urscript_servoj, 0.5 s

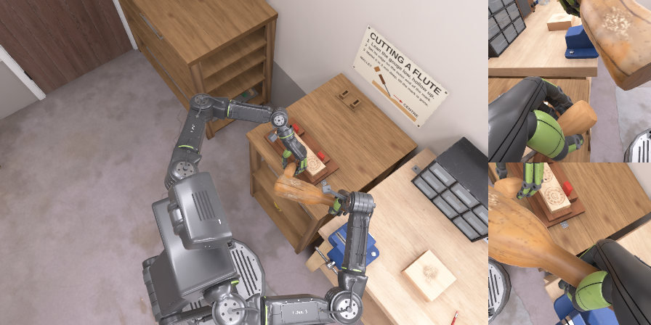R joints 85 22 -74 82 88 -87 17, 499 -30 1052, -38 -15 -91, 64 67 -38, 0, tips 14 47 120, 21 45 123, 4 44 122, -12 46 118, -27 51 108. L joints 66 61 -72 96 117 -58 -20, 454 202 976, -33 -33 -89, -65 76 -4, 32, tips 13 -23 124, 20 -70 125, 5 -69 125, -12 -65 122, -27 -66 109. Torso joints 464. Base. Camera 94 -264 2278, 14 39 -91, 93 -38 -2
servoj([1.4874, 0.3842, -1.2839, 1.4269, 1.5291, -1.5144, 0.2972]) # right
rq_move(255) # right
set_thumb([0.014, 0.047, 0.120]) # right
set_index([0.021, 0.045, 0.123]) # right
set_middle([0.004, 0.044, 0.122]) # right
set_ring([-0.012, 0.046, 0.118]) # right
set_little([-0.027, 0.051, 0.108]) # right
servoj([1.1497, 1.0702, -1.2545, 1.6704, 2.0371, -1.0199, -0.3513]) # left
rq_move(170) # left
set_thumb([0.013, -0.023, 0.124]) # left
set_index([0.020, -0.070, 0.125]) # left
set_middle([0.005, -0.069, 0.125]) # left
set_ring([-0.012, -0.065, 0.122]) # left
set_little([-0.027, -0.066, 0.109]) # left
set_torso([0.464])
set_base([0.000, 0.000, 0.0000])

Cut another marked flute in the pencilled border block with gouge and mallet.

servoj([1.4919, 0.4446, -1.2340, 1.4684, 1.6312, -1.5803, 0.2162]) # right
set_thumb([0.025, 0.081, 0.099]) # right
set_index([0.017, 0.013, 0.100]) # right
set_middle([0.005, 0.038, 0.117]) # right
servoj([1.1488, 1.0689, -1.2539, 1.6647, 2.0410, -1.0231, -0.3558]) # left
rq_move(210) # left
set_thumb([0.018, -0.060, 0.110]) # left
set_index([0.021, -0.049, 0.118]) # left
set_middle([0.005, -0.059, 0.122]) # left
set_ring([-0.013, -0.060, 0.120]) # left
set_base([0.000, -0.001, 0.0001])
